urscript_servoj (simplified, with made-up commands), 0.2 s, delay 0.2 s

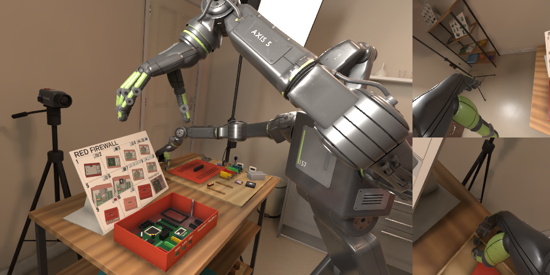R joints 42 65 -40 42 83 -49 -3, 481 -671 46, -3 16 -99, 88 -47 -11, 30, tips 15 24 124, 24 69 125, 6 69 126, -10 40 66, -21 39 60. L joints 111 24 -70 72 72 -98 45, 578 120 478, 0 0 -100, -100 0 0, 96, tips 15 12 123, 21 -106 124, 4 -106 125, -13 -107 122, -28 -104 102. Torso joints 443. Base. Camera 610 605 568, -26 -93 -25, -97 24 11
right: servoj([0.7387, 1.1424, -0.6966, 0.7354, 1.4456, -0.8609, -0.0557])
right: rq_move(175)
right: set_thumb([0.015, 0.024, 0.124])
right: set_index([0.024, 0.069, 0.125])
right: set_middle([0.006, 0.069, 0.126])
right: set_ring([-0.010, 0.040, 0.066])
right: set_little([-0.021, 0.039, 0.060])
left: servoj([1.9432, 0.4126, -1.2287, 1.2605, 1.2593, -1.7060, 0.7841])
left: rq_move(0)
left: set_thumb([0.015, 0.012, 0.123])
left: set_index([0.021, -0.106, 0.124])
left: set_middle([0.004, -0.106, 0.125])
left: set_ring([-0.013, -0.107, 0.122])
left: set_little([-0.028, -0.104, 0.102])
set_torso([0.443])
set_base([0.000, 0.000, 0.0000])

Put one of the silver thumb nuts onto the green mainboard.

right: servoj([0.7287, 1.1066, -0.6884, 0.6809, 1.4542, -0.8326, -0.0980])
right: set_middle([0.006, 0.069, 0.125])
right: set_ring([-0.010, 0.040, 0.067])
set_base([0.000, 0.000, 0.0004])
